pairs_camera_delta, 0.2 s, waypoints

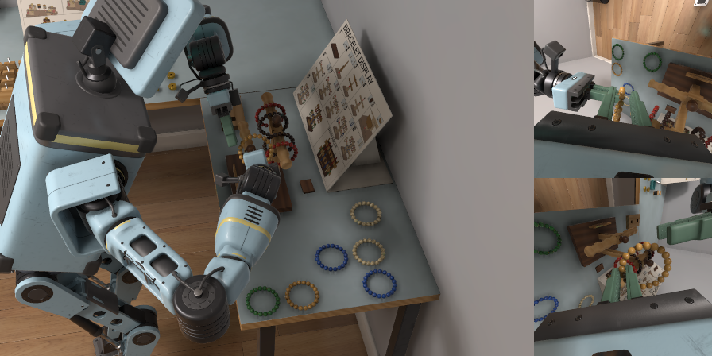R -17 -27 1686, -1 -22 98, -26 -94 -21, 11. L -82 -89 1678, 26 94 21, -1 -22 98, 25. Base. Camera 1481, 1 -67 -74

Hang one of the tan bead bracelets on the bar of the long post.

R: position x=+0 y=+0 z=+0 rotation rx=-0.5 ry=-0.2 rz=-0.1 grip=-5 | L: position x=+9 y=+7 z=+2 rotation rx=+0.6 ry=-0.2 rz=+0.0 | base forward=+0 left=+0 turn_left=+0.0
